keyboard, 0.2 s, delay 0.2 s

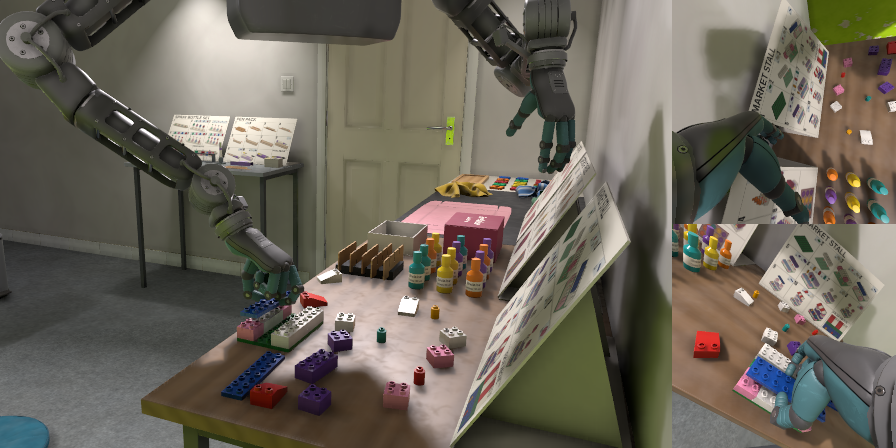R -105 349 887, 0 100 -1, 91 -1 -41, 15, tips 17 26 107, 18 68 107, 6 44 63, -10 42 56. L 348 82 999, -16 89 43, -30 -46 83, 96, tips 15 12 123, 21 -106 124, 4 -106 125, -13 -107 122. Base. Camera 390, 0 22 97, 100 -2 0

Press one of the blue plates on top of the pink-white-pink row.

R> a1 f1 w1 x15
